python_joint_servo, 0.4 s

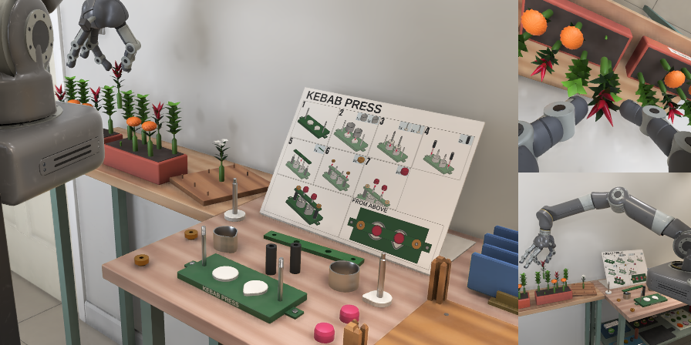R joints -15 58 31 57 -58 71 -68, 753 361 280, 25 2 -97, -9 100 -1, 32, tips 0 -29 176, 30 113 166, 0 26 178, -30 113 166. Torso joints 934. Camera -544 -671 583, 85 41 -34, 44 -90 1
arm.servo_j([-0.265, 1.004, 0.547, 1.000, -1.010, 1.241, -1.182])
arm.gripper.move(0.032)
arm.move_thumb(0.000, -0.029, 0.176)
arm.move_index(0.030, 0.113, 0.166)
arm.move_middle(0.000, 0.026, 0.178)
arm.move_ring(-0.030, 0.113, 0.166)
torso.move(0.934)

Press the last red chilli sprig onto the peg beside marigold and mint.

arm.servo_j([-0.263, 1.078, 0.528, 1.046, -1.007, 1.100, -1.097])
arm.gripper.move(0.017)
arm.move_thumb(0.000, -0.028, 0.175)
arm.move_index(0.030, 0.113, 0.165)
arm.move_middle(0.000, 0.022, 0.177)
